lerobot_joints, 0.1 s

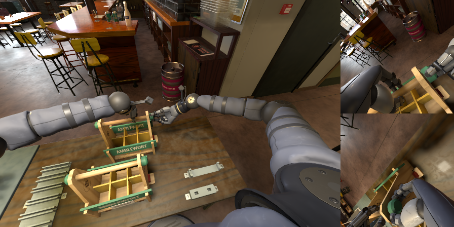R joints 64 52 -84 91 120 -35 101, 579 -110 241, 14 99 0, 28 -4 -96, 26, tips 11 26 124, 25 66 126, 6 68 125, -10 42 56, -22 42 51. L joints 87 17 -99 91 51 -69 76, 593 -18 243, -1 0 -100, -99 14 1, 11, tips 14 -32 123, 24 -58 126, 4 -58 126, -10 -43 56, -22 -42 50. Torso joints 828. Base. Camera 125 -30 721, 65 -26 -72, -37 -93 0
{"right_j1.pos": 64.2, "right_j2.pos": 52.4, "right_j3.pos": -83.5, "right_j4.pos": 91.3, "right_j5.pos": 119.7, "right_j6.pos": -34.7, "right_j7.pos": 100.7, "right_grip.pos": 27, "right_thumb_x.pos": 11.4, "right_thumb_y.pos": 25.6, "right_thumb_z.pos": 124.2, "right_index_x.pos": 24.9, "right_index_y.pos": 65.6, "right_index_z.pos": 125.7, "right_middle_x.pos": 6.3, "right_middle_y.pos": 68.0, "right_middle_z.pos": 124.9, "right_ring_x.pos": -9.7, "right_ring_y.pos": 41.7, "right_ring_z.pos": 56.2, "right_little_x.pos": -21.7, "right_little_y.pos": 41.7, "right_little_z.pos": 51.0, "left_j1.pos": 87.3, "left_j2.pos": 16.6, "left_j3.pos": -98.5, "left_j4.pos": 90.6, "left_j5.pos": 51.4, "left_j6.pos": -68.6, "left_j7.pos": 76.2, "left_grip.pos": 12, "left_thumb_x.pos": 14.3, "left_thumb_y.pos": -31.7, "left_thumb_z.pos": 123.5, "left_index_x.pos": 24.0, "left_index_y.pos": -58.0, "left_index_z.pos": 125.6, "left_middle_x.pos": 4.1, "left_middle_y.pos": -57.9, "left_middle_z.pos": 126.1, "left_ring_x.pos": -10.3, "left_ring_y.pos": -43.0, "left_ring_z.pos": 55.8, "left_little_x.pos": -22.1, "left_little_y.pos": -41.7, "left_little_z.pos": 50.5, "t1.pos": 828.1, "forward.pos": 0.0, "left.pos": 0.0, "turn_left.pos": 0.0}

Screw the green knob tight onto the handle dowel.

{"right_j1.pos": 64.1, "right_j2.pos": 52.4, "right_j3.pos": -83.5, "right_j4.pos": 91.2, "right_j5.pos": 119.9, "right_j6.pos": -34.9, "right_j7.pos": 100.4, "right_grip.pos": 12, "right_thumb_x.pos": 16.3, "right_thumb_y.pos": 35.5, "right_thumb_z.pos": 122.2, "right_index_x.pos": 23.2, "right_index_y.pos": 60.1, "right_index_z.pos": 124.1, "right_middle_x.pos": 6.3, "right_middle_y.pos": 64.0, "right_middle_z.pos": 123.3, "right_ring_x.pos": -10.2, "right_ring_y.pos": 43.2, "right_ring_z.pos": 55.8, "right_little_x.pos": -21.5, "right_little_y.pos": 42.2, "right_little_z.pos": 50.8, "left_j1.pos": 87.4, "left_j2.pos": 16.7, "left_j3.pos": -98.5, "left_j4.pos": 90.8, "left_j5.pos": 51.0, "left_j6.pos": -68.6, "left_j7.pos": 76.4, "left_grip.pos": 0, "left_thumb_x.pos": 17.2, "left_thumb_y.pos": -55.0, "left_thumb_z.pos": 114.8, "left_index_x.pos": 21.0, "left_index_y.pos": -44.8, "left_index_z.pos": 120.0, "left_middle_x.pos": 5.6, "left_middle_y.pos": -43.4, "left_middle_z.pos": 118.3, "left_ring_x.pos": -10.6, "left_ring_y.pos": -42.4, "left_ring_z.pos": 55.6, "left_little_x.pos": -21.6, "left_little_y.pos": -41.3, "left_little_z.pos": 50.7, "t1.pos": 828.1, "forward.pos": 0.0, "left.pos": 0.0, "turn_left.pos": 0.0}
